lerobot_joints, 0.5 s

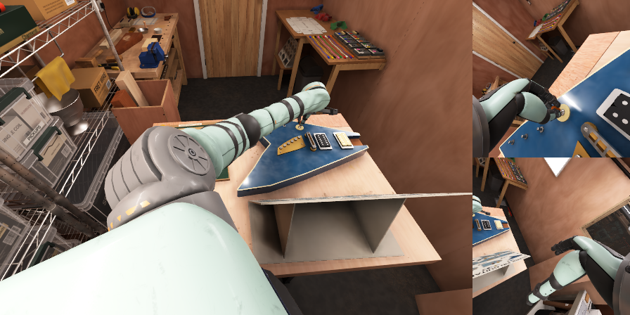R joints 147 41 -86 88 -103 109 -137, 339 38 574, 0 0 -100, 100 0 0, 81, tips 13 -10 103, 18 89 104, 3 90 105. L joints 44 40 -16 50 38 -84 81, 591 506 74, 0 0 -100, -57 -82 0, 2, tips 12 -33 104, 20 -46 105, 4 -48 105. Torso joints 435. Base. Head 60 49. Camera 32 70 605, 32 57 -75, 87 -50 0
{"right_j1.pos": 147.1, "right_j2.pos": 41.3, "right_j3.pos": -85.7, "right_j4.pos": 88.1, "right_j5.pos": -102.6, "right_j6.pos": 108.8, "right_j7.pos": -137.4, "right_grip.pos": 100, "right_thumb_x.pos": 12.6, "right_thumb_y.pos": -10.4, "right_thumb_z.pos": 103.3, "right_index_x.pos": 17.8, "right_index_y.pos": 89.0, "right_index_z.pos": 104.3, "right_middle_x.pos": 3.4, "right_middle_y.pos": 89.6, "right_middle_z.pos": 105.3, "left_j1.pos": 43.8, "left_j2.pos": 40.3, "left_j3.pos": -15.6, "left_j4.pos": 50.3, "left_j5.pos": 38.5, "left_j6.pos": -83.6, "left_j7.pos": 80.9, "left_grip.pos": 2, "left_thumb_x.pos": 11.7, "left_thumb_y.pos": -32.6, "left_thumb_z.pos": 104.2, "left_index_x.pos": 19.9, "left_index_y.pos": -45.6, "left_index_z.pos": 105.0, "left_middle_x.pos": 4.4, "left_middle_y.pos": -48.1, "left_middle_z.pos": 105.1, "t1.pos": 434.7, "forward.pos": 0.0, "left.pos": 0.0, "turn_left.pos": 0.0, "pan.pos": 60.3, "tilt.pos": 48.7}

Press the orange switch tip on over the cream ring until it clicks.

{"right_j1.pos": 147.0, "right_j2.pos": 41.1, "right_j3.pos": -85.8, "right_j4.pos": 87.9, "right_j5.pos": -102.6, "right_j6.pos": 108.8, "right_j7.pos": -137.5, "right_grip.pos": 100, "right_thumb_x.pos": 12.6, "right_thumb_y.pos": -10.3, "right_thumb_z.pos": 103.3, "right_index_x.pos": 17.8, "right_index_y.pos": 89.0, "right_index_z.pos": 104.3, "right_middle_x.pos": 3.4, "right_middle_y.pos": 89.6, "right_middle_z.pos": 105.3, "left_j1.pos": 43.8, "left_j2.pos": 39.8, "left_j3.pos": -16.1, "left_j4.pos": 48.9, "left_j5.pos": 37.9, "left_j6.pos": -82.0, "left_j7.pos": 80.6, "left_grip.pos": 0, "left_thumb_x.pos": 12.7, "left_thumb_y.pos": -41.9, "left_thumb_z.pos": 101.2, "left_index_x.pos": 19.4, "left_index_y.pos": -41.5, "left_index_z.pos": 103.8, "left_middle_x.pos": 5.2, "left_middle_y.pos": -43.2, "left_middle_z.pos": 103.2, "t1.pos": 434.5, "forward.pos": 0.0, "left.pos": 0.0, "turn_left.pos": 0.0, "pan.pos": 60.1, "tilt.pos": 48.6}
